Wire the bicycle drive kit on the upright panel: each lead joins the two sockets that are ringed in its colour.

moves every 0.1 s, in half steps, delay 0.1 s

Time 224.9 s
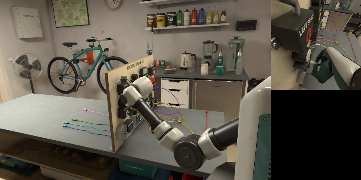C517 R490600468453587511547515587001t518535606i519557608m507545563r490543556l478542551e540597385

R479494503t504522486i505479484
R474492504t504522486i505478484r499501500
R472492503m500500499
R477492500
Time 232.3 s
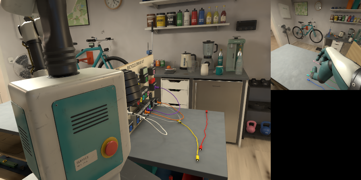C517 R390523497451580534531480593012t517528606i518566608m506543574r490541566l478539560e416563429

B526514500
B521512500
B516510500
B512507500
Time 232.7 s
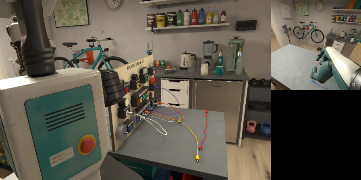C517 R377523500451580534531480593012t517528606i518566608m506543574r490541566l478539560e404563432

B507504500
hold
hold
hold
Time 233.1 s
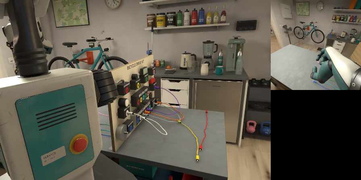C517 R373523501451580534531480593012t517528606i518566608m506543574r490541566l478539560e400563433

hold
hold
hold
hold
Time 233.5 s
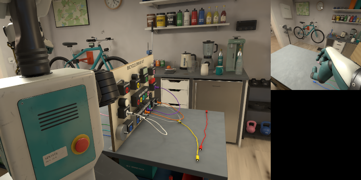C517 R374523501451580534531480593012t517528606i518566608m506543574r490541566l478539560e400563433

hold
hold
R504510502
R503526510497500499500
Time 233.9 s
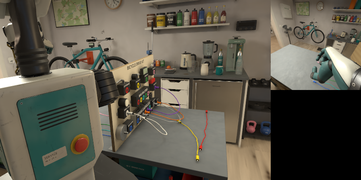C517 R374523501451580534531480593012t517528606i518566608m506543574r490541566l478539560e400563433

R506542517
R508550521496502500500
R512568523495502499500
R515584528493504500500
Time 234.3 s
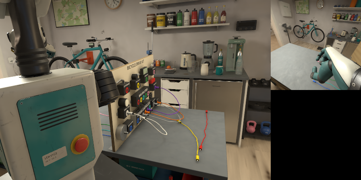C517 R375530504451581533531481593012t517528606i518566608m506543574r490541566l478539560e403568434

R516596530493504500500
R516602530493504500500
R516604527493502497500
R515606526493502497500
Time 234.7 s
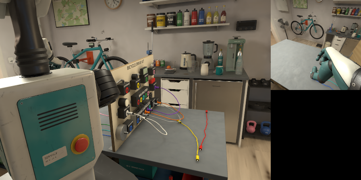C517 R378549511452583530534486593012t517528606i518566608m506543574r490541566l478539560e410581435

R516606523495504499500
R518606522493504500500
R519606519493504500500
R519608519493504500500
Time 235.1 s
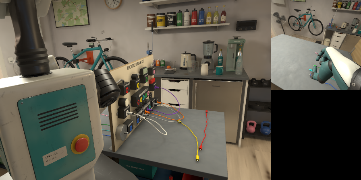C517 R381571516454584527535490593012t517528606i518566608m506543574r490541566l478539560e420593434

R517608518495504499500
R519606516495502499500
R521606515495502499500
R524606513493504500500
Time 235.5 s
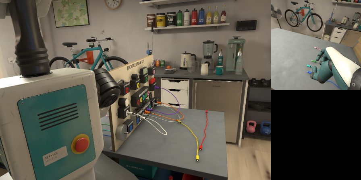C517 R385593520455586524537494593012t517528606i518566608m506543574r490541566l478539560e430603432

R523602512493504500500
R522596510
R519578508496502500500
R515560505
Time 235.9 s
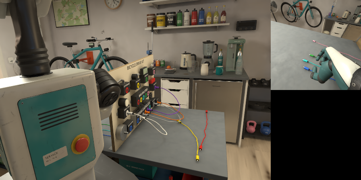C517 R389614523455587521539498592012t517528606i518566608m506543574r490541566l478539560e440610430

R511542503
R509532499
R506516499498500501500
hold
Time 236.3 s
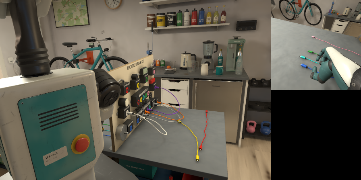C517 R392625524455587520540500592012t517528606i518566608m506543574r490541566l478539560e444612428

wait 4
R499496498
hold
hold
hold
R481510507502504499500
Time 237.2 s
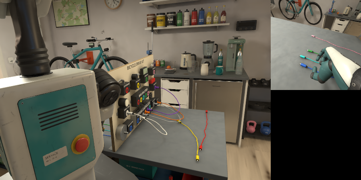C517 R392625525455587519540500592012t517528606i518566608m506543574r490541566l478539560e445612429

R460528515502506499500
R444544519500508500500
R448548517500508500500
R463546513
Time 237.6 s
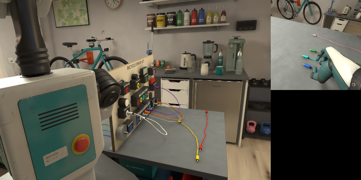C517 R386630527456587521543500590012t517528606i518566608m506543574r490541566l478539560e439610429

R481542504
R497532499
R501526497
R502516499
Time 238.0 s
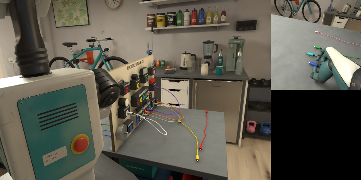C517 R381640529457587522545500589012t517528606i518566608m506543574r490541566l478539560e436607430

R501510497
R501502497
hold
hold
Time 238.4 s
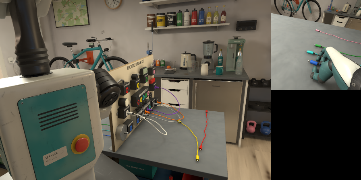C517 R381642529456587522545500589011t518528606i518566608m506543574r490541566l478539560e436608430

Rt500505500i500495500
hold
hold
Ri501495500
Ri501495500
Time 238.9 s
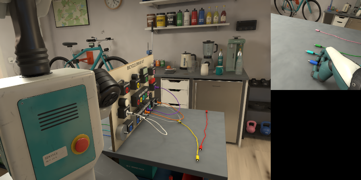C517 R381642529456587522545500589005t518532606i518562608m506543574r490541566l478539560e436608430

Rt500498500i501495500
Rt499496500i500495500
Rt500501499i500499499
Rt500505498i500498498m500500498r500500498l501500498
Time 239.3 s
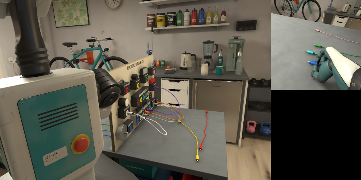C517 R381642530456587522545500589004t518531606i519557608m506543574r490541566l478539560e436608430

Rt501508498i501497498m500500497r500500497
Rm500500497l501501497
Rt500503499m500500497r500500497
Rt500504499m500500497r500500497l501500498
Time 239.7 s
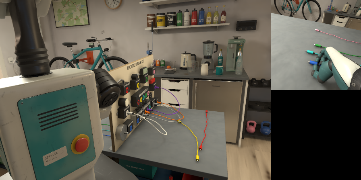C517 R381643529456587522545500589001t518534605i519557607m506543571r490541563l479540557e436608430

Rt500502499i500498499m500500497l500500498
Rm500500497r500500497l500500498
R499496498t500503499i500496499m500500497l500500498
R499490498t500506498i501493497r500501498l500501498
R499480498m500501498r500501498l500501498
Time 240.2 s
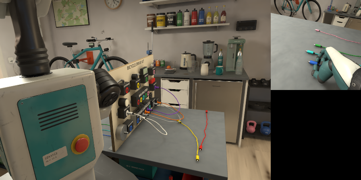C517 R381642529456587522545500589001t518534606i519557607m506543567r490541560l479540554e436608430

R499468498t500503499i500496498m500501498r500501498l500501498
R501458497r500501498
R507448496502502499500t501504498m500501498l500501499
R516434492i501496498r499501499
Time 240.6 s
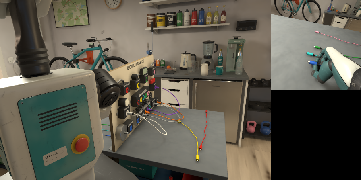C517 R381638529456587522545500589001t518534606i518557608m506544564r490542557l478541552e436607430

R531420486507506500500
R547410481512508500500
R559404474513510499500t500504498r500501499
R562400472513510499500t500505498i501494497
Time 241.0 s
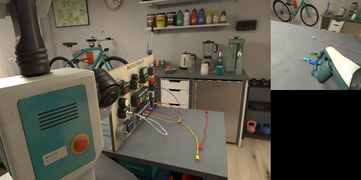C517 R386624528457586527548496588002t518534606i519557608m506545563r490542556l478542551e438609429

R563400469513510502500t500507497i501493496
R563400469513508502500t501508496
R565402468514508501500t501509496i501492495
R564400466514510501500t501510495i502491494
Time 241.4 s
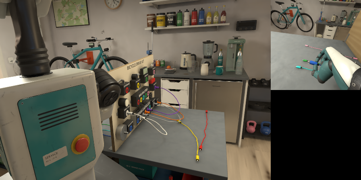C517 R399605523459583537553489584001t518534606i519556608m506545563r490543556l478542551e442612427

R563400465514510503500
R562400463515510505500t501511495i502489494
R559398462515508505500
R554396461514508508500
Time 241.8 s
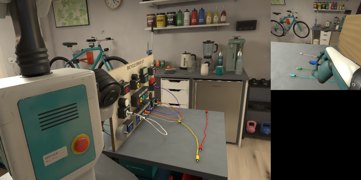C517 R412586517460578548559482579001t517535606i519556607m506545563r490543556l478542551e446612429

R545394462513506511500
R534392463514506515500t501507497i501493497
R505390469512502523500t501504498i501495498
R474394476507496531500
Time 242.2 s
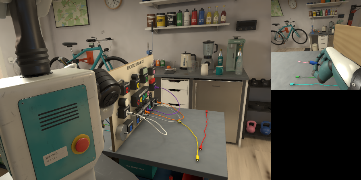C517 R421565510457570557564479574001t517535606i519556608m506545563r490543556l478542551e444609434

R440404485502490534500
R421418489498488536500
R409428492494488536500t501505498i501494497
R403432490493486535500t501507497i501493496
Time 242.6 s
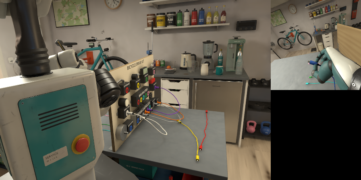C517 R411546507440557556564492577001t518534606i519557608m506545563r490543556l478542551e428597438

R402436489489484532500t501508497i501492496
R401438487489484532500t501509496i502491495
R404438483486486532500t501510495i502490494
R404438480485486530500t501511495i502489494
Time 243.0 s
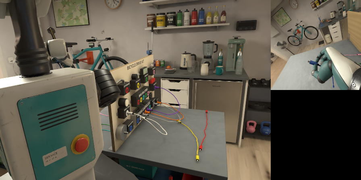C517 R391534505423545546556511582001t518535606i519556608m506545563r490543556l478542551e414585437

R411440479483484526500t502509496i502491495
R422444479486486523500t502508496i502492495
R437452480488488519500t502509496i502491495
R449460481489492516500t501508496i501492495
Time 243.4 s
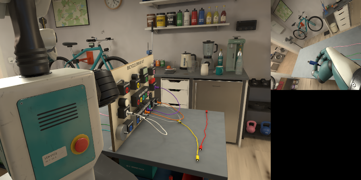C517 R373522502412534533544530585001t518535606i519556608m506545563r490543556l478542551e406573435

R459468482491492512500t500505498i500495497
R467472485493494511500
R480482491t501505498
R492490495
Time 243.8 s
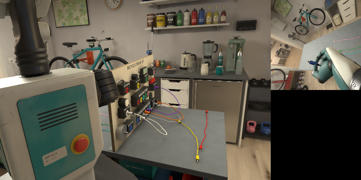C517 R364515498408528526536539585001t518534606i518556608m506545563r490543556l478542551e402567434

R500496496
hold
hold
hold
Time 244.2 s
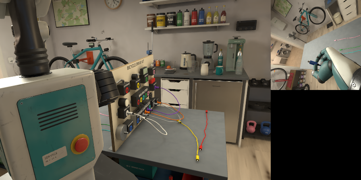C517 R363515498407527526535540584001t518534606i518556608m506545563r490543556l478542551e402566434

hold
R500498496
hold
hold
